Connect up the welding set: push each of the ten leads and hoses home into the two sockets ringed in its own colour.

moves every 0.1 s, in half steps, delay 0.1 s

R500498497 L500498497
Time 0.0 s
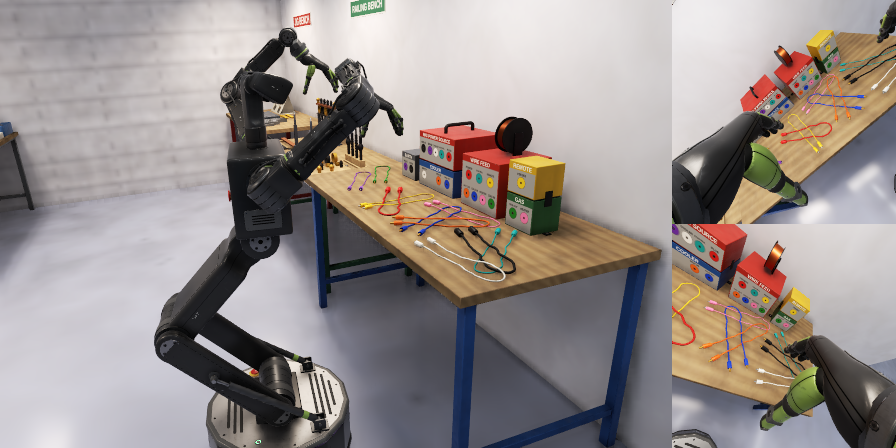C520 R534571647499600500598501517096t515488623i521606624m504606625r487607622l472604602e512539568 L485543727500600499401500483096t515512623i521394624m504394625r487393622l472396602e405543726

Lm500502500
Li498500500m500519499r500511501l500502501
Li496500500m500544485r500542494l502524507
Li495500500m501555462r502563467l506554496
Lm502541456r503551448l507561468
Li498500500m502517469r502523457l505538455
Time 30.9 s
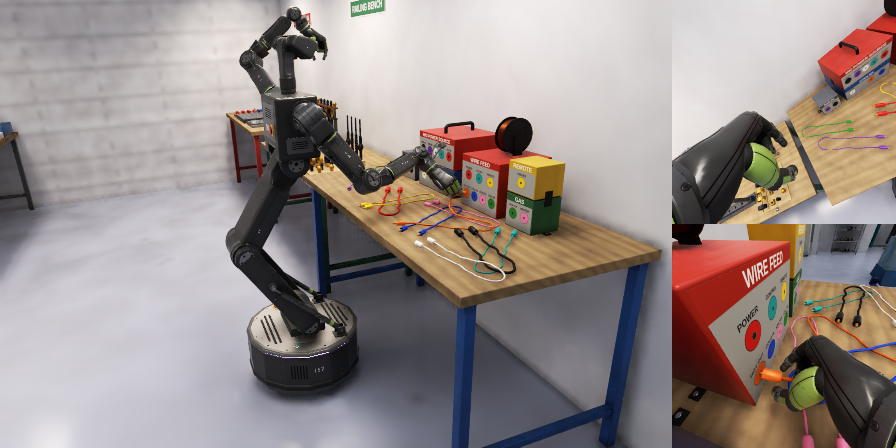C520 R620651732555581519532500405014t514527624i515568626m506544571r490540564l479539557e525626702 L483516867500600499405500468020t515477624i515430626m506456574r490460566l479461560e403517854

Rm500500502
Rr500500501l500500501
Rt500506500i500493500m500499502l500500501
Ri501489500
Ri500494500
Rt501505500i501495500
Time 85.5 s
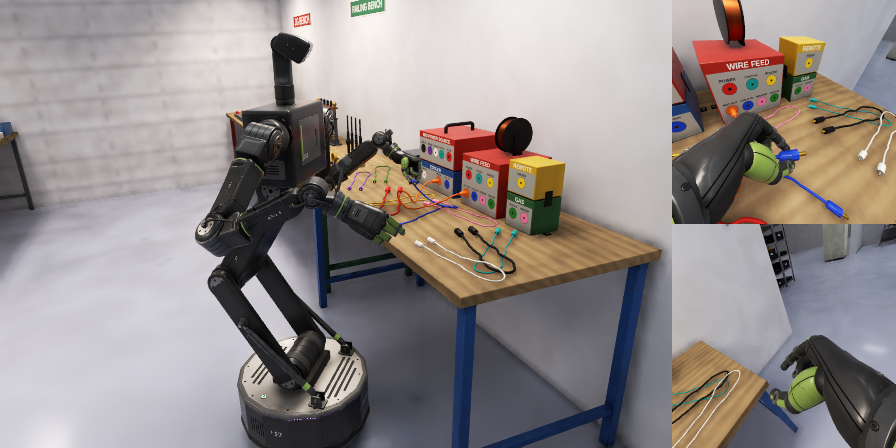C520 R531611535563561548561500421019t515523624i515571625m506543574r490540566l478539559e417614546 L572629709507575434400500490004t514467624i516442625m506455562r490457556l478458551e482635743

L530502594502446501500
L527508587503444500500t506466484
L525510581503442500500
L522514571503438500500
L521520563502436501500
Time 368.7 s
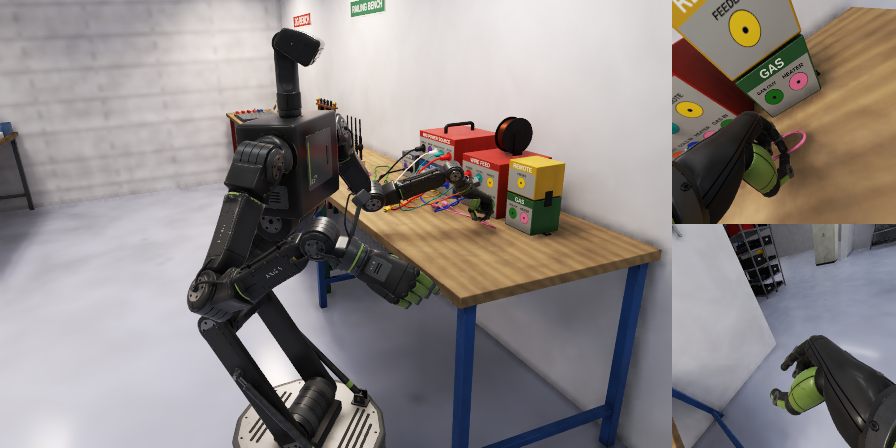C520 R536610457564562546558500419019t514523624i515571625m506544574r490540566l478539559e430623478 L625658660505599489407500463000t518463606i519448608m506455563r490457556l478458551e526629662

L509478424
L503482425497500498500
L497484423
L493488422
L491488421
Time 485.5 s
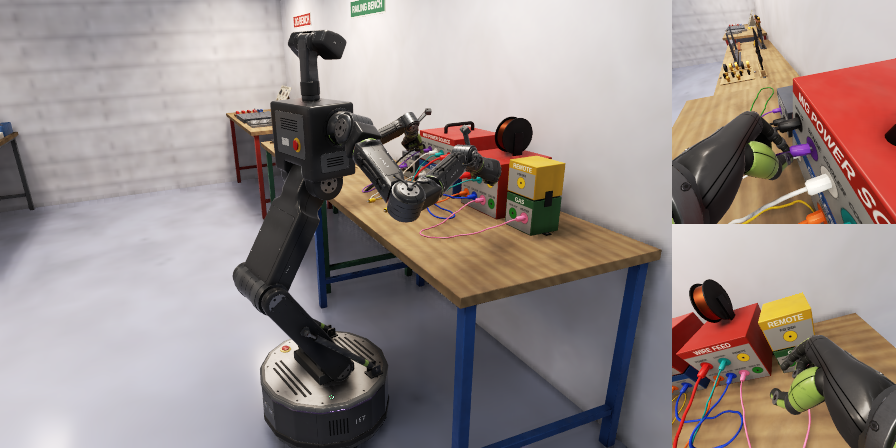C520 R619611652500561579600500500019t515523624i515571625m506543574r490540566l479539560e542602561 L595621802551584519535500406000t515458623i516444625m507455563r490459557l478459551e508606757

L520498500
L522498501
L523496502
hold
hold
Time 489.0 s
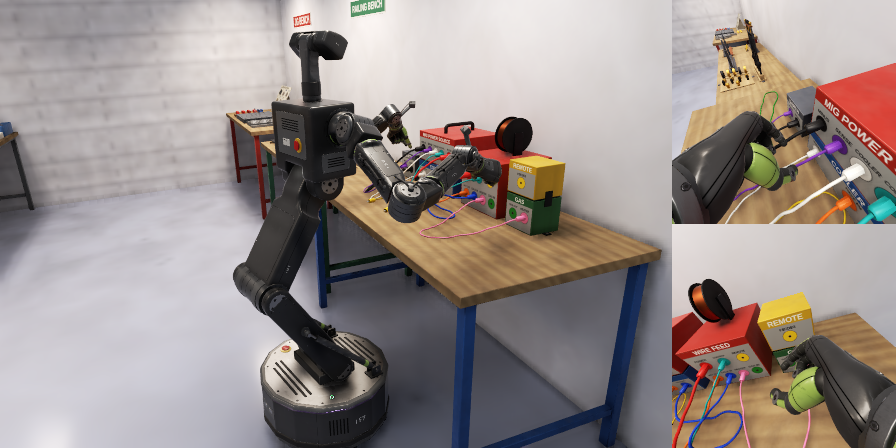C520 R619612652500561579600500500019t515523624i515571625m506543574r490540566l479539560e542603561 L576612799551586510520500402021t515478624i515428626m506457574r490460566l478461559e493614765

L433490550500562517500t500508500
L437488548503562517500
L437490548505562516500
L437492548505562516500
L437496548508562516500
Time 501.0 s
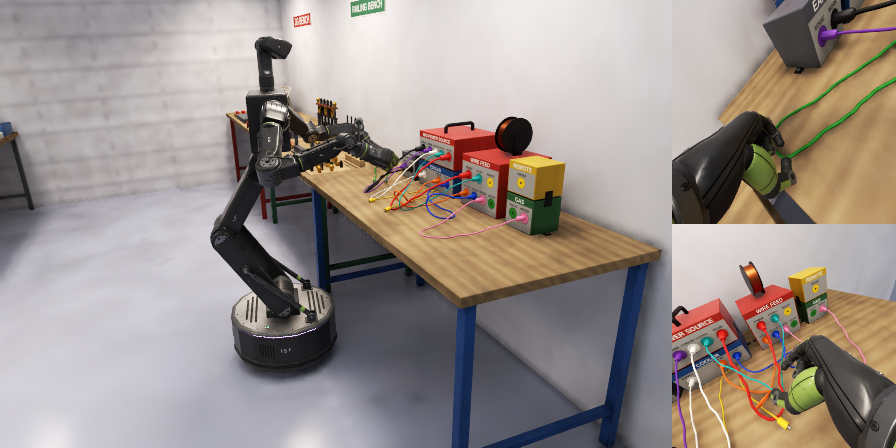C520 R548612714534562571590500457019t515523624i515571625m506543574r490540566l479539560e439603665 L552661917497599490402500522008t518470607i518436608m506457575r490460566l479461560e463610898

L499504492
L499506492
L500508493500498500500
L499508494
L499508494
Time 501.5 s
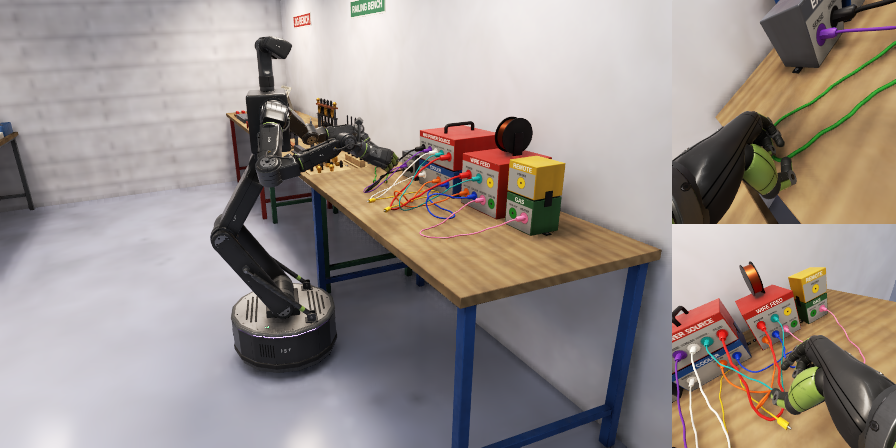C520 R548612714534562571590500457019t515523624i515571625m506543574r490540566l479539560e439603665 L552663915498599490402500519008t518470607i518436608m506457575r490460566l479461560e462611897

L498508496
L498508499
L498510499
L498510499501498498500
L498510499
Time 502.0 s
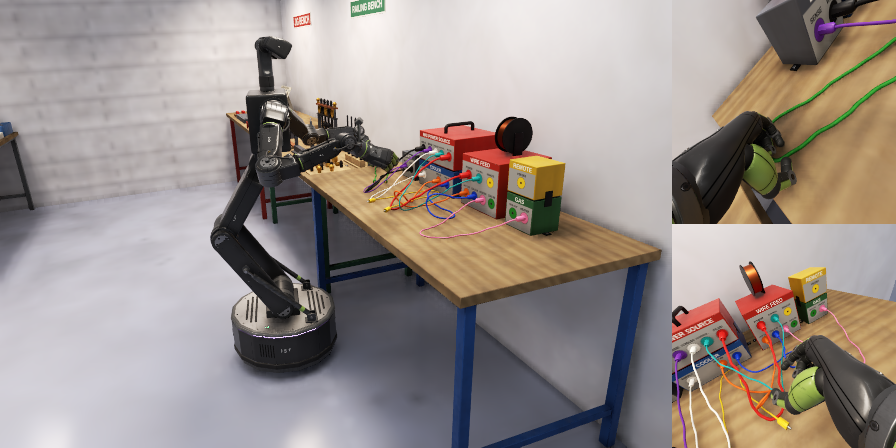C520 R548612714534562571590500457019t515523624i515571625m506543574r490540566l479539560e439603665 L552666914498599490402500519008t518470607i518436608m506457575r490460566l479461560e462612896

L499508502
L499508502
L497510500
L497498500
hold
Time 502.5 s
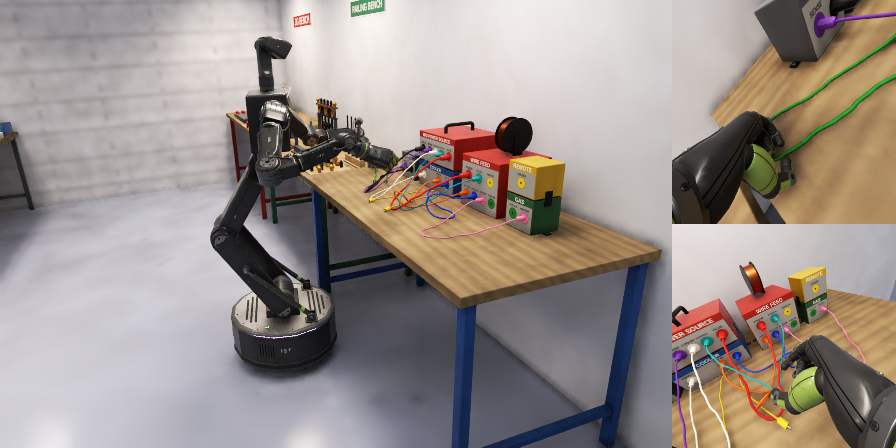C520 R547612714534562571590500457019t515523624i515571625m506543574r490540566l479539560e439603665 L552668914499600490402500518008t518469606i518437607m506457575r490460566l479461560e462613895

hold
hold
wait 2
Lt500497500i500503500
L498498499t500495500i500505500
hold
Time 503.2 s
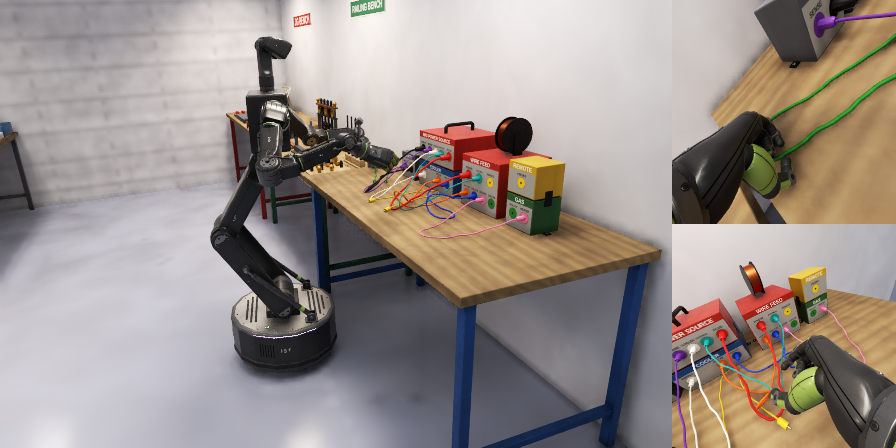C520 R548612714534562571590500457019t515523624i515571625m506543574r490540566l479539560e439603665 L552668914498599490402500518007t518469606i518437608m506457575r490460566l479461560e462613895

Li501505500
Li501505500
Lt500499500
Lt500503500i500505500
Li500505500
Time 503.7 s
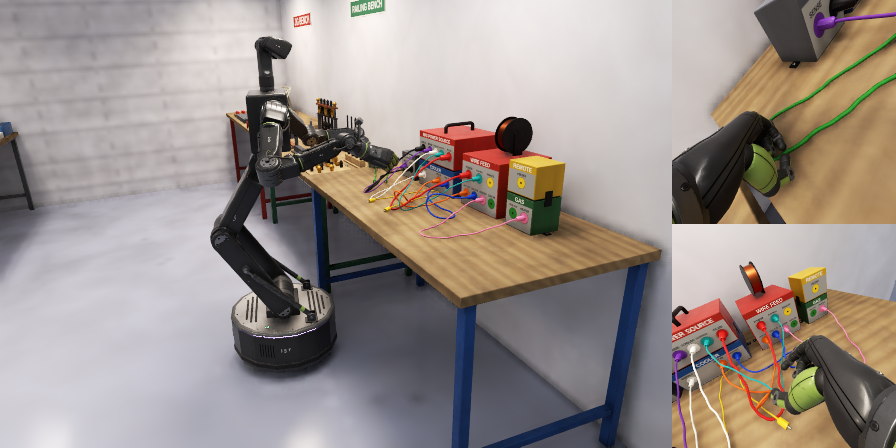C520 R548612714534562571590500457019t515523624i515571625m506543574r490540566l479539560e439603665 L552668914498599490402500518000t518464606i519444608m506457575r490460566l479461560e462613895

hold
Li501504499
Li501505499
Lt500497499i500502499m500499499r500500499l500500499
Lt500494498i500504497m500500497r500500497l500500498
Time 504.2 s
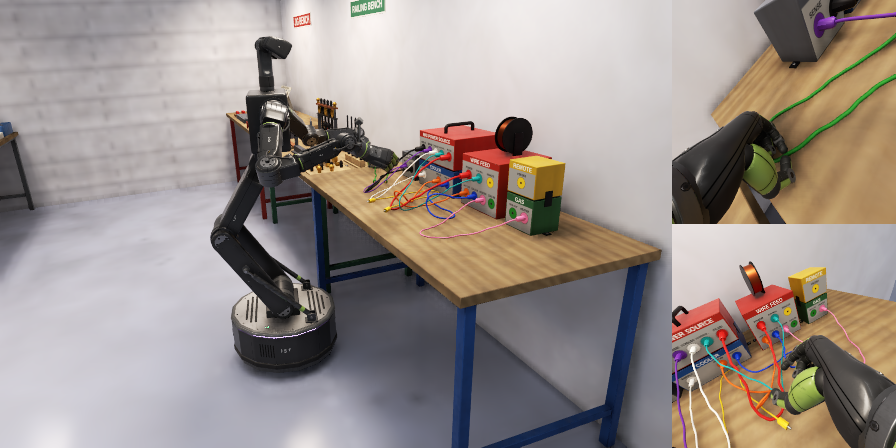C520 R548612714534562571590500457019t515523624i515571625m506543574r490540566l479539560e439603665 L552668914498599490402500518000t518468606i520450608m506457574r490460566l479461560e462613895

Lt500491496i501506495l501500497
Lm500500497r500500497l501499497
Li502507496m500500497r500500497
Lm500500497r500500497l501499498
Lt500493497i501508495m500500497r500500497l500500498
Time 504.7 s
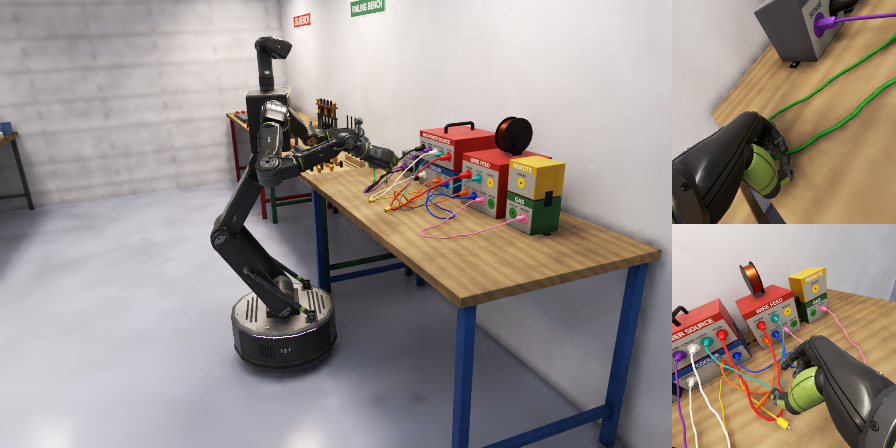C520 R548612714534562571590500457019t515523624i515571625m506543574r490540566l479539560e439603665 L552668914498599490402500518000t518465606i520449608m506457570r490460562l479460556e462613895

Lm500500497r500500497l500500498
Lt500492497m500500497l500500498
L497494500t501489495i501511493m500500497r500499497l500499498
L497488500i501511492m500500497l500499498
L498480499t501488494m500499498
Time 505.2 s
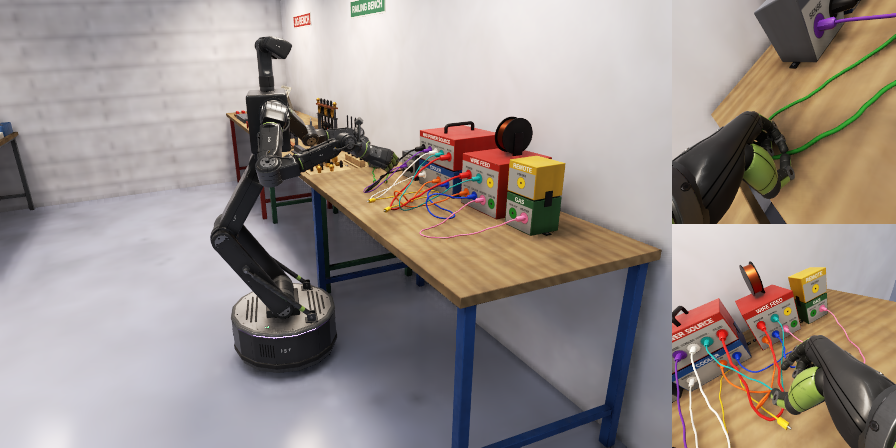C520 R548612714534562571590500457019t515523624i515571625m506543574r490540566l479539560e439603665 L552667914498599490402500518000t518465606i520449608m506456565r490460558l478459553e462613895

L498476499m500499498r500499499l500499499
L497472500m500499499l500499499
L499470502r500499499
L500478500r499499499
L498490499r499498499
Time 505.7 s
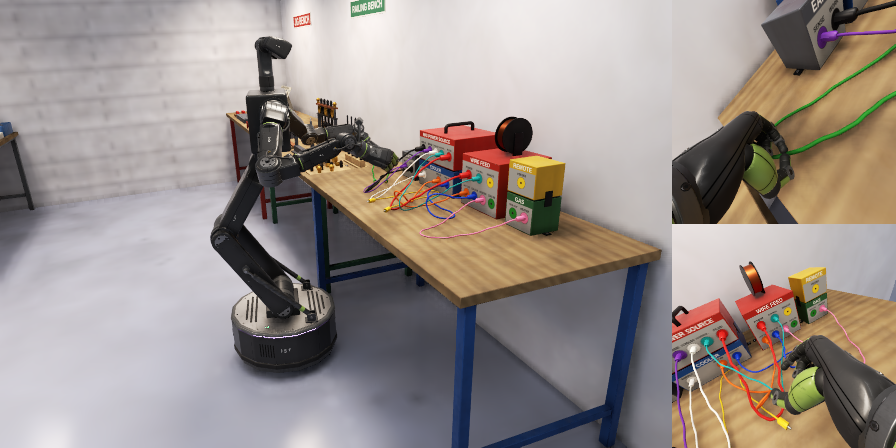C520 R548612714534562571590500457019t515523624i515571625m506543574r490540566l479539560e439603665 L552661914498600490402500518000t518464606i519449608m506455563r490458556l478458551e461612897

hold
hold
L491492506497498500500
L479486512494496501500
L462478521490492500500
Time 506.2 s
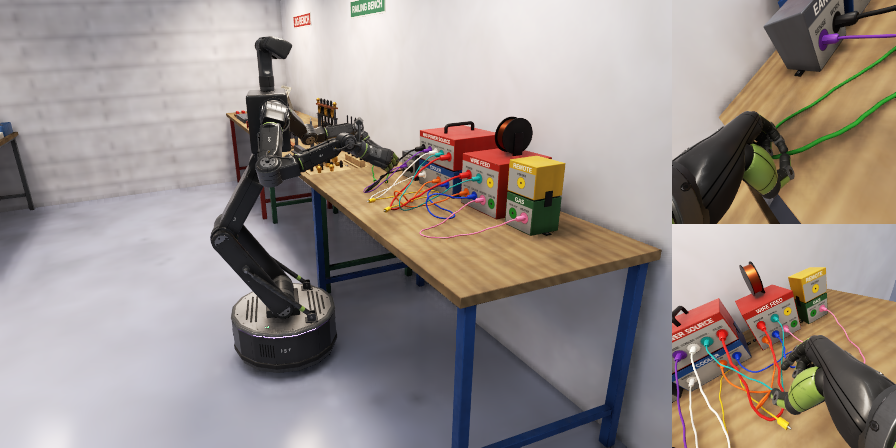C520 R548612714534562571590500457019t515523624i515571625m506543574r490540566l479539560e439603665 L551660914498599489401500517000t518464606i519449608m506455563r490457556l478458551e460612898

L447470528487488500500
L438462534484484501500
L432460534483484503500
L430456531482482501500
L429454522482482501500
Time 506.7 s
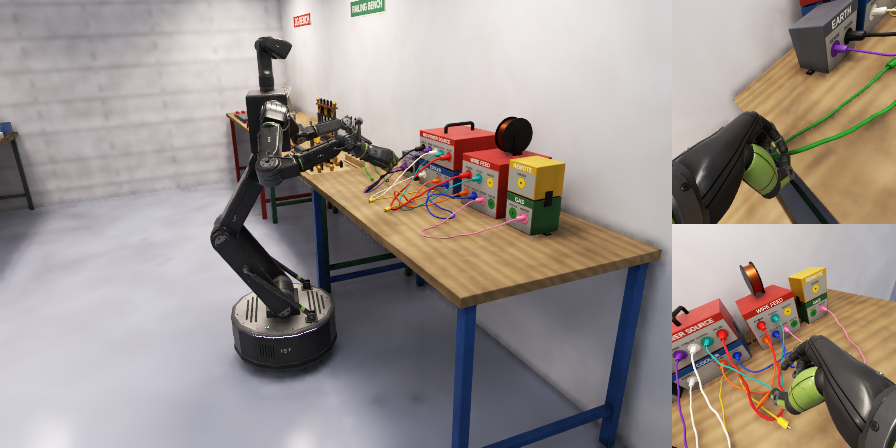C520 R547612715534562571590500457019t515523624i515571625m506543574r490540566l479539560e439603665 L536651922499597476400500504000t518464606i519449608m506455563r490457556l478458551e447612904

L429450512483482500500
L430448503483480500500
L431448496483480500500
L432448492484482498500
L432448487484480498500
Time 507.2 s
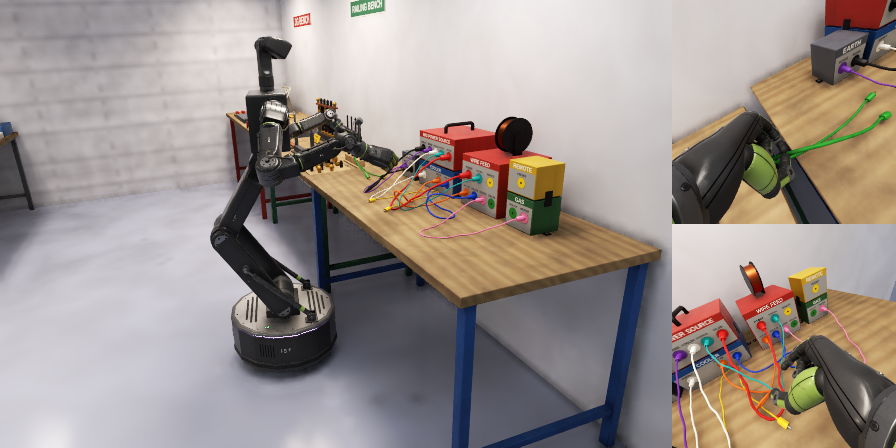C520 R547612715534562571590500457019t515523624i515571625m506543574r490540566l479539560e439603665 L517638923506592461401500485000t518464606i519449608m506455563r490457556l478458551e427611908

L435446484482480497500
L435446480482478497500
L436448475484476495500
L441448469484476495500
L448450466484478495500i502512492
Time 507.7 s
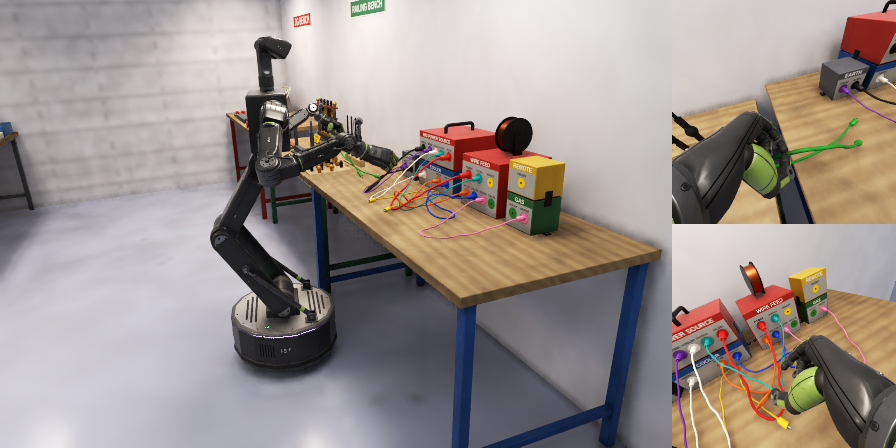C520 R547612715534562571590500457019t515523624i515571625m506543574r490540566l479539560e439603665 L500623918519585451407501464000t518464606i519449608m506455563r490457556l478458551e409614903

L457458471486480495500
L465468477491484496500
L476478482492488497500
L486486489494494498500i502512491
L495494496497498500500
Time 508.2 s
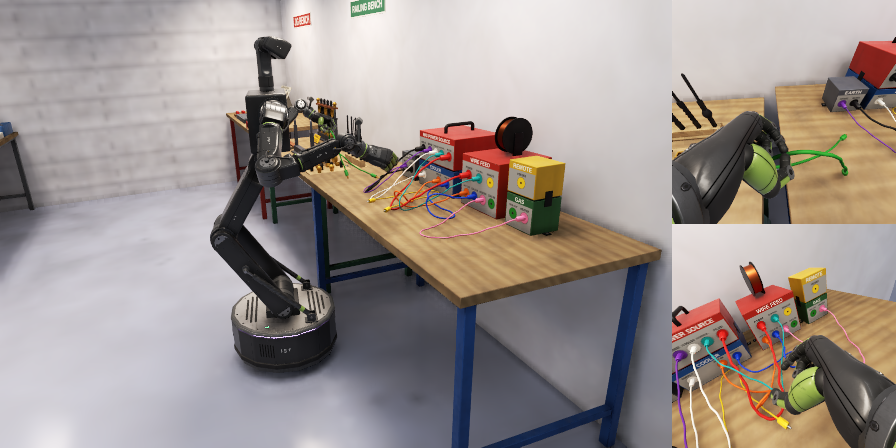C520 R547612714534562571590500457019t515523624i515571625m506543574r490540566l479539560e439603665 L491614911531579448413501450000t518464606i520450609m506455563r490457556l478458551e401619896

hold
hold
L500498500
hold
B497493500
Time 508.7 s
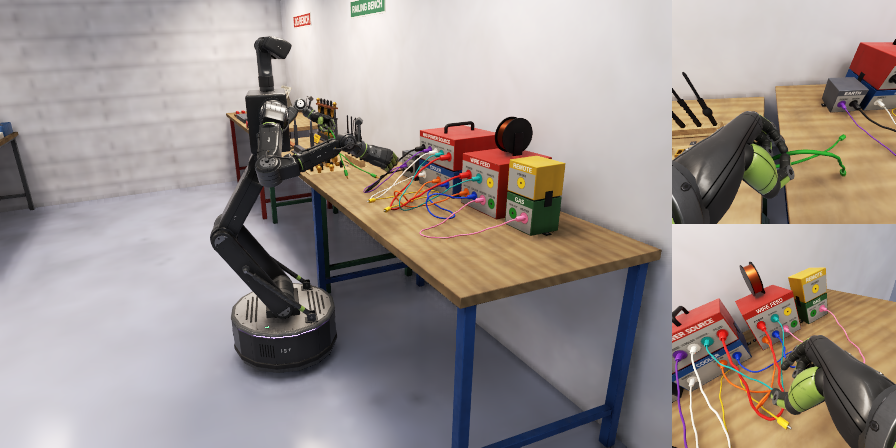C520 R547612714534562571590500457019t515523624i515571625m506543574r490540566l479539560e439603665 L490613911531579447414500450000t518464606i519450609m506455563r490457556l478458551e400619895

B491482500
B484469499
B478458499
B474450499
B473447499
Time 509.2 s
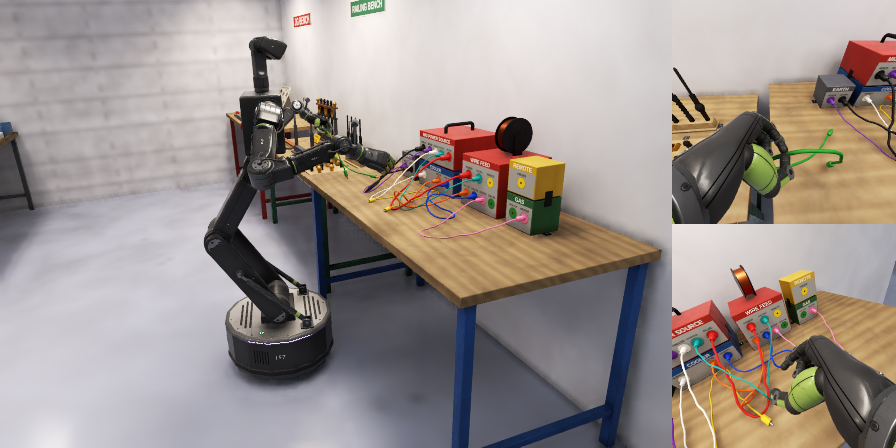C520 R542612699534562571590500457019t515523624i515571625m506543574r490540566l479539560e433603653 L485614896531579447413500450000t518464606i519450609m506455563r490457556l478458551e396619883

L500500500 B473448498
B474451499
B478458499
B483467499
B489479499
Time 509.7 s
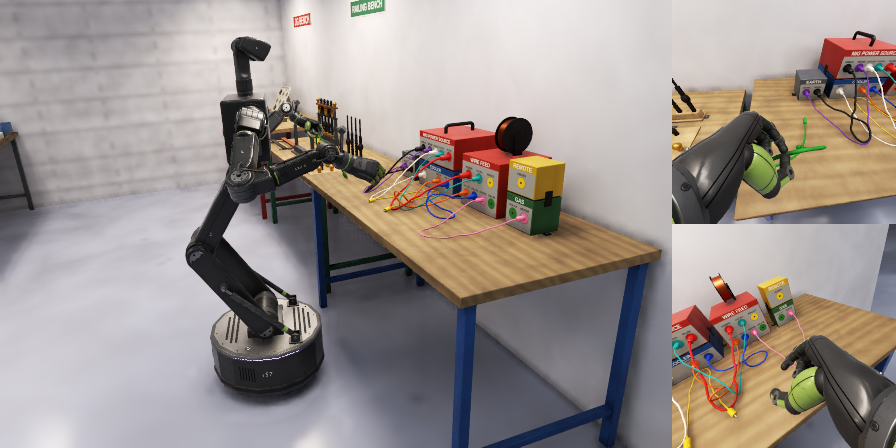C520 R530612670534561571590500456019t515523624i515571625m506543574r490540566l479539560e422603624 L474613867531579447413500450000t518464606i519450609m506455563r490457556l478458551e385619854

B496491500
B501496500
B503492500
B504484500
B506476500
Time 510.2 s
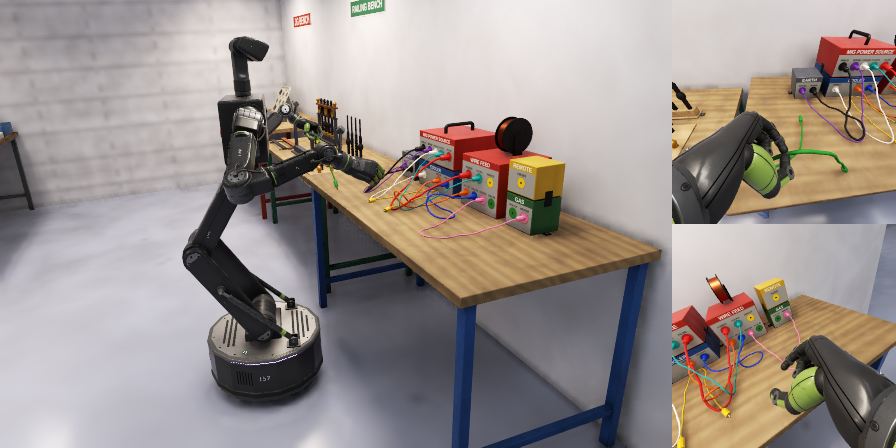C520 R530611666534562570590499457019t515523624i515571625m506543574r490540566l479539560e421603617 L475614863530579447413500450000t518464606i519450609m506455563r490457556l478458551e384619847

B507468500
B508462500
B510457500
B511453499
B512449499
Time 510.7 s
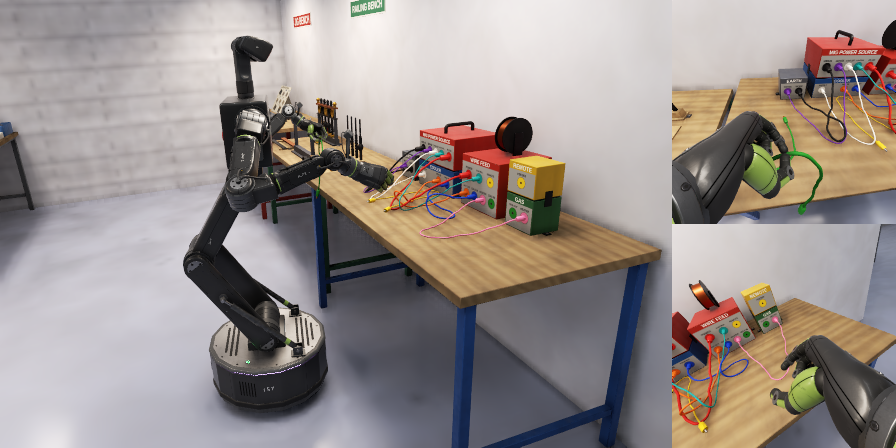C520 R536611645535561571590500456019t515523624i515571625m506543574r490540566l479539560e426603600 L481613842530579447413500450000t518464606i519449609m506455563r490457556l478458551e390620830

B514444499
B515440500
B515438500
B515436500
B515435499
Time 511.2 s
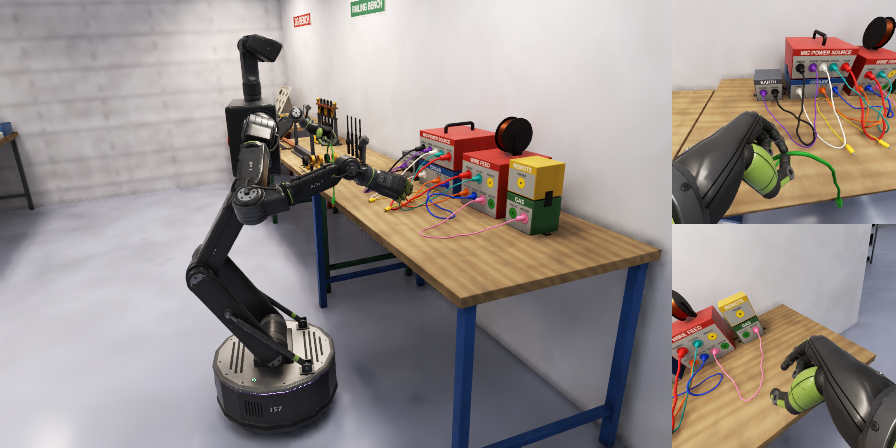C520 R547612614535562571590500456019t515523624i515571625m506543574r490540566l479539560e437603570 L492613811530579447413500451000t518464606i519449609m506455563r490457556l478458551e401619800

B515434499
B516434499
B516435500
B515438500
B514440499
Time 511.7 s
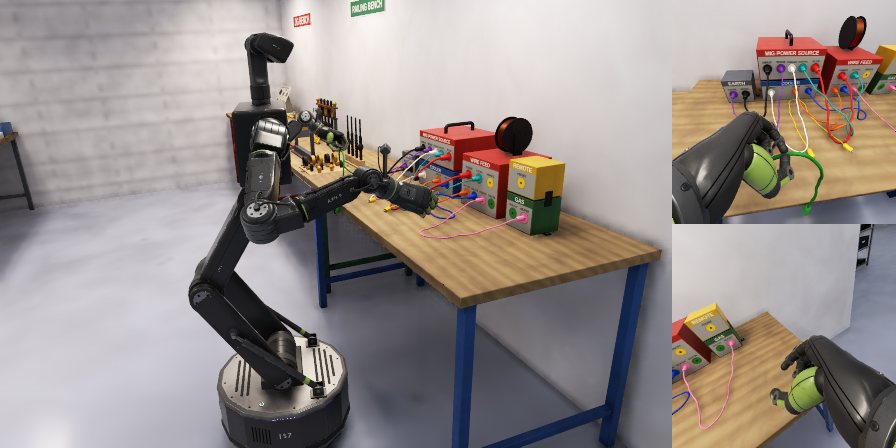C520 R559612579535562571590500456019t515523624i515571625m506543574r490540566l479539560e449603535 L505613776530579447413500451000t518464606i519449609m506455563r490457556l478458551e413619766

B513443499
B513446500
B512451500
B511456499
B509462499
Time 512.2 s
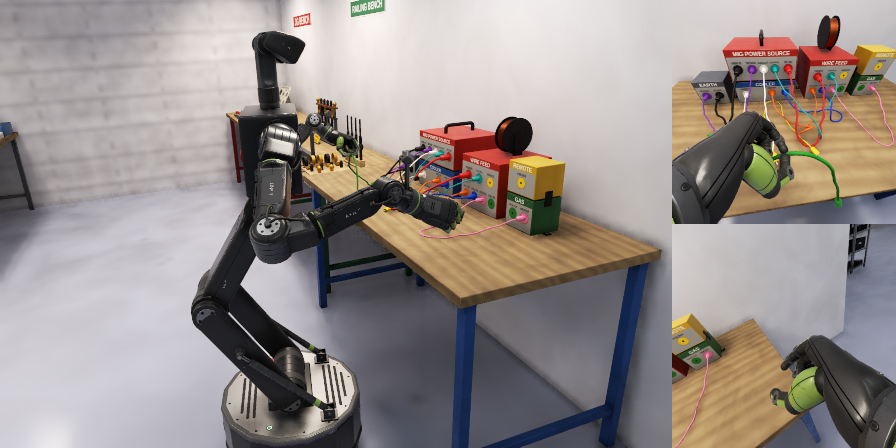C520 R569612550535561571590500456019t515523624i515571625m506543574r490540566l479539560e459603506 L515613748530579447413500451000t518464606i519449609m506455563r490457556l478458551e424619736

B508467500
B506474500
B504481500
B503488500
L498500506498500499500 B502494500
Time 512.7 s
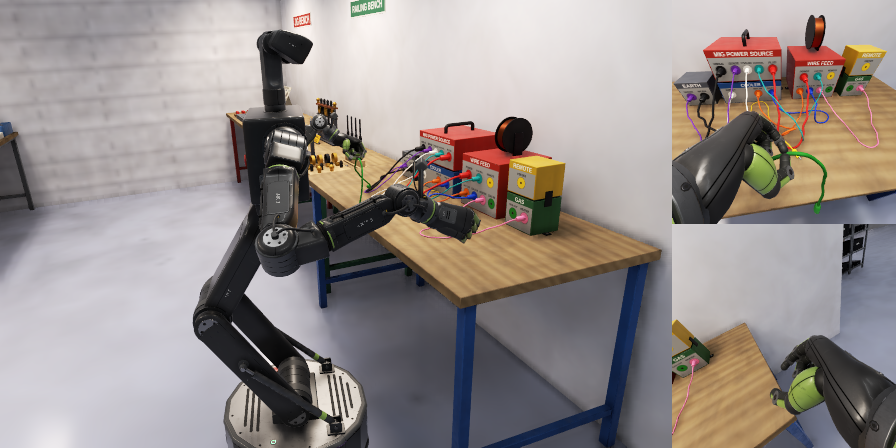C520 R574612536535561571590500456019t515523624i515571625m506543574r490540566l479539560e464603490 L520613733530579447413500451000t518464606i519449609m506455563r490457556l478458551e429619720

L499500504
hold
hold
hold
hold
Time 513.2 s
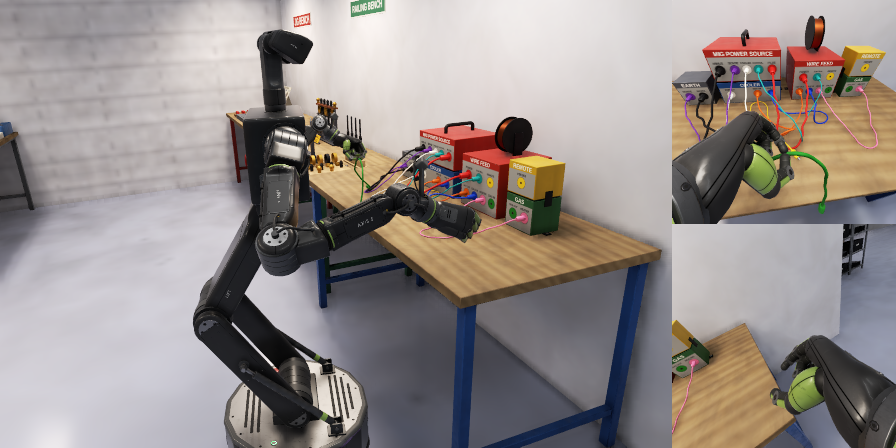C520 R574611536535562571590500456019t515523624i515571625m506543574r490540566l479539560e465603488 L520614733530579447413500451000t518464606i519449609m506455563r490457556l478458551e430620719

hold
hold
hold
L504498491500504500500
L509498477500508500500
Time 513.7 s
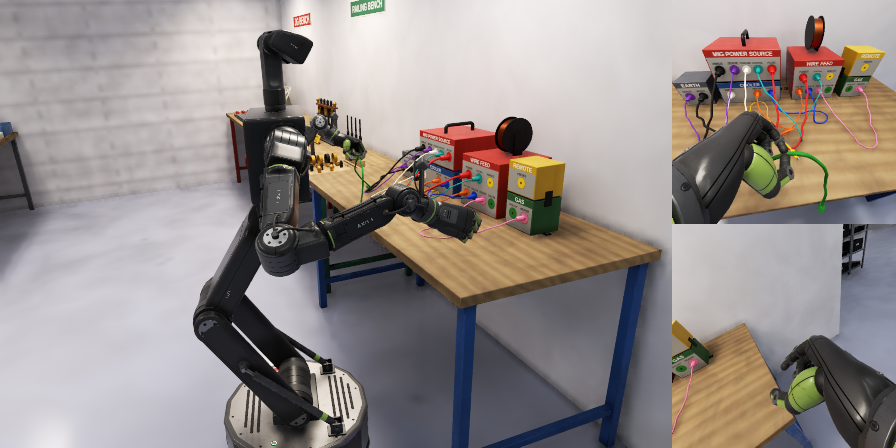C520 R574612536535562571590500456019t515523624i515571625m506543574r490540566l479539560e465603488 L520614733530579447413500451000t518464606i519449609m506455563r490457556l478458551e430620719

L518498456500514500500
L525500436500518500500
L530500423502518501500
L533500418502516501500
L533500415500512500500
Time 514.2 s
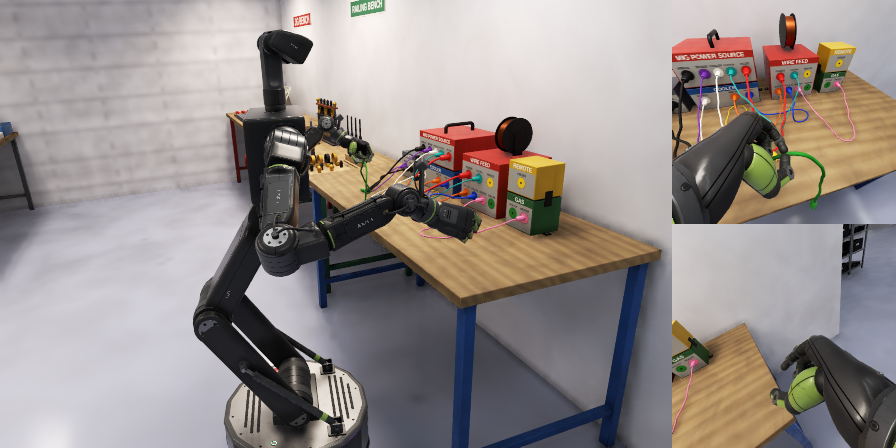C520 R574612536535562571590500456019t515523624i515571625m506543574r490540566l479539560e465603488 L526614717522580444407500464000t518464606i519449609m506455563r490457556l478458551e433619720

L533500415500510500500
L533500415500508500500
L532502417500508500500
L532502417500508497500
L533500415500508497500
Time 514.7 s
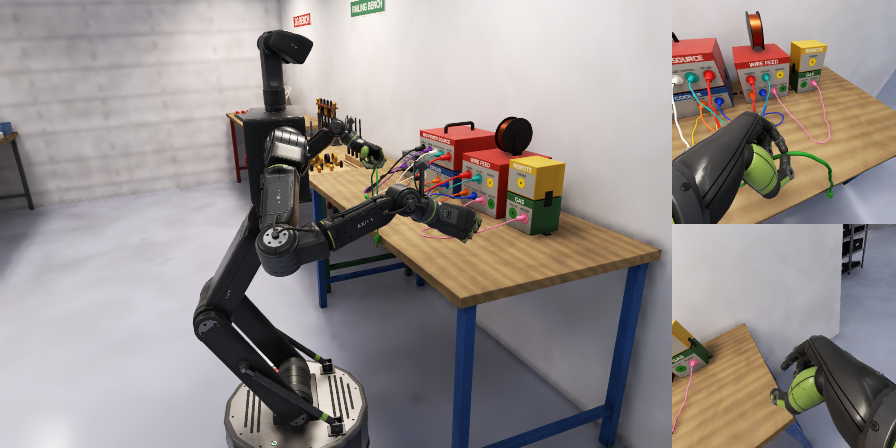C520 R574612536535562571590500456019t515523624i515571625m506543574r490540566l479539560e465603488 L535615694516580442404500473000t518464606i519449609m506455563r490457556l478458551e440619723

L533500415500506500500e560506502
L532502417500506500500e566510494
L535502416500506500500e571514488
L533502415500506500500e575516479
L532504417500506500500e575520469
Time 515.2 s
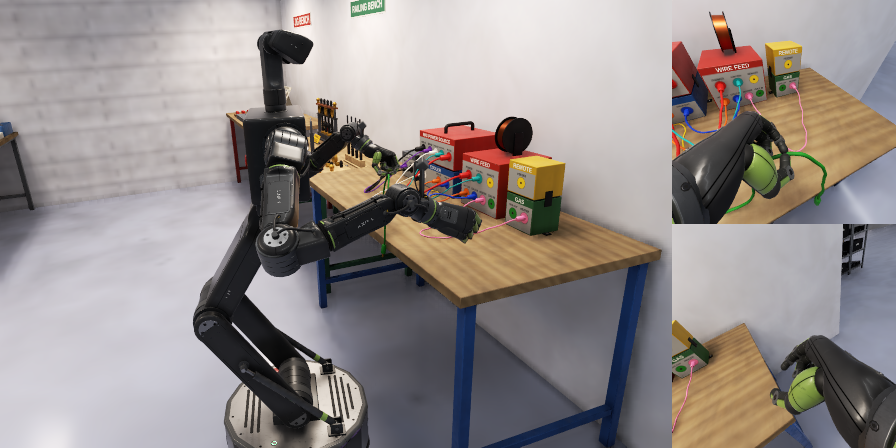C520 R574612535535562571590500456019t515523624i515571625m506543574r490540566l479539560e465603488 L545615671513581442402500479000t518464606i519449609m506455563r490457556l478458551e457621723

L533508418503506500500e575522459
L533512418504508501500
L533514418504508501500
L535518419504508501500
L534522421506508499500
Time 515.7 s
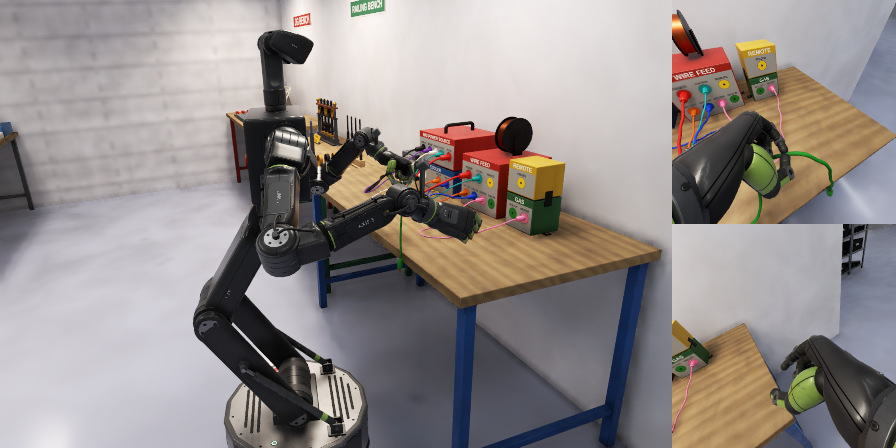C520 R574612535535562571590500456019t515523624i515571625m506543574r490540566l479539560e465603488 L554619648508583444401500486000t518465606i519449609m506455563r490457556l478458551e477626712

L534528423508508499500
L535532426510510500500
L535538429512510501500
L534544433514510501500
L535548436516510499500
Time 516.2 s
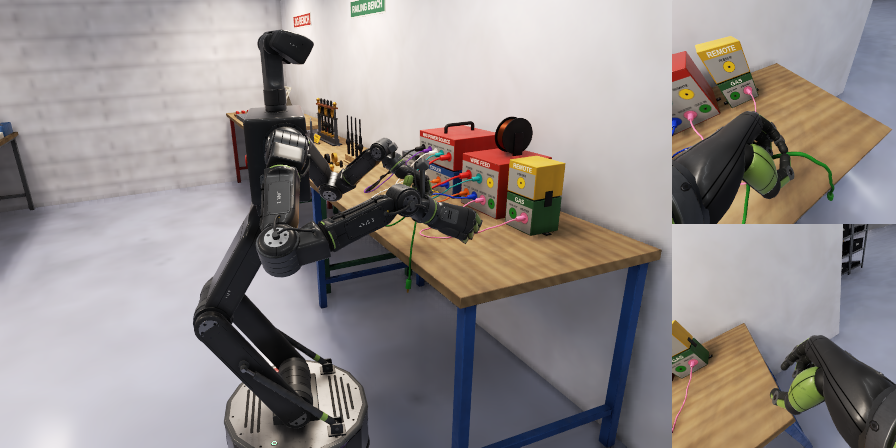C520 R574612535535562571590500456019t515523624i515571625m506543574r490540566l479539560e465603488 L564628627502588452400500495000t518465607i519449609m506455563r490457556l478458551e492628697

L535550439516510499500
L534552438516512499500
L534554441516514499500e542478466
L534556443517514497500e544474470
L534556448518514496500e536480457
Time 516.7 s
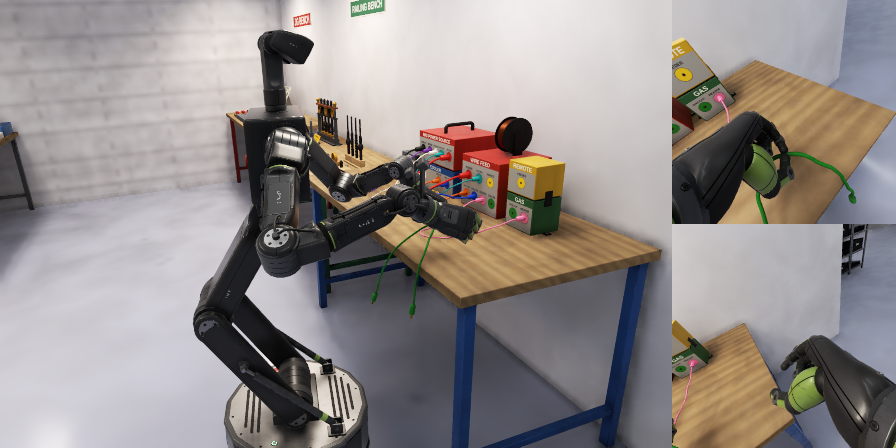C520 R574612535535562571590500456019t515523624i515571625m506543574r490540566l479539560e465603488 L574644610497594467400499507000t518465607i519449609m506455563r490457556l478458551e502626684

L530560450518516496500t501487493
L529560454518518496500
L523552462515516496500
L519540471512512497500
L512528484510508497500
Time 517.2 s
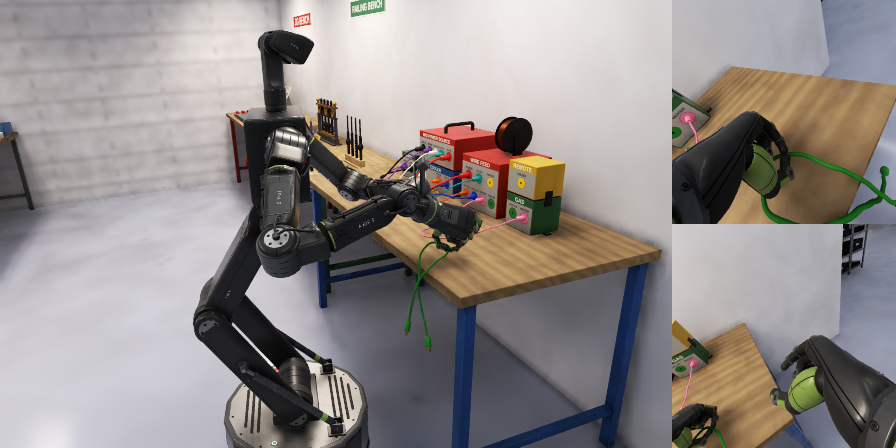C520 R574612535535562571590500456019t515523624i515571625m506543574r490540566l479539560e465603488 L582660598496599483402500522000t518465607i519449609m506455563r490457556l478458551e510621672

L506516492
L501506496501502498500
hold
hold
hold
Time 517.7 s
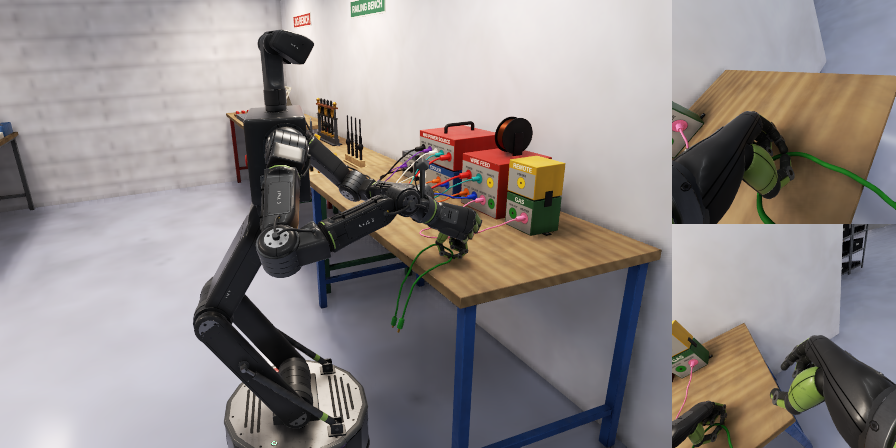C520 R574612535535562571590500456019t515523624i515571625m506543574r490540566l479539560e465603488 L583663596497599487403500525000t518465607i519449609m506455563r490457556l478458551e511620667

hold
hold
L499498504
hold
hold
